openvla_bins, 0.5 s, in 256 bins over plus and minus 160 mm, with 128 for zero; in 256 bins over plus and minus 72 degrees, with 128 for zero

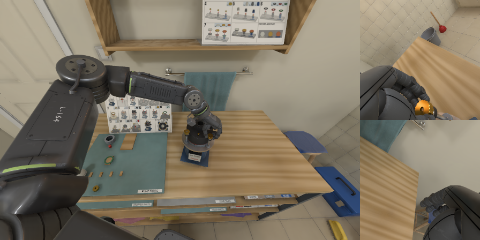R 478 75 265, 0 74 67, 31 -64 71, 81, tips 13 -10 103, 18 89 104, 3 90 105, -11 90 102, -24 88 86. L 129 68 511, -2 73 68, -99 -10 7, 15, tips 15 -25 104, 21 -53 105, 5 -53 104, -8 -34 51, -18 -33 46. Base. Head 18 42. Camera 616, 0 -74 -67

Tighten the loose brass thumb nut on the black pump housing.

129 128 128 128 128 128 255 128 128 128 128 128 128 128 128 128 128 128 128 128 128 128 129 128 128 128 180 174 6 125 143 138 128 121 131 129 122 131 128 127 125 128 127 126 128 128 128 128 128
